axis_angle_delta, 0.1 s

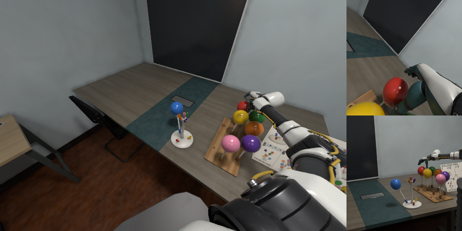R 438 -775 257, 28 -19 -94, 77 -54 34, 96, tips 15 -12 123, 21 105 124, 4 106 125, -13 107 122, -27 101 104. Base. Camera 72 -42 751, 66 -30 -69, -42 -91 0

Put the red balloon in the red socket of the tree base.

position: 0.5 -0.3 -1.7; rotation: 0.96 -0.27 0.07 0.1; gripper: 9.6; thumb: 0.0 0.0 0.0; index: 0.0 0.0 0.0; middle: 0.0 0.0 0.0; ring: 0.0 0.0 0.0; little: -0.1 0.3 -0.2
base: 0.0 0.0 0.0
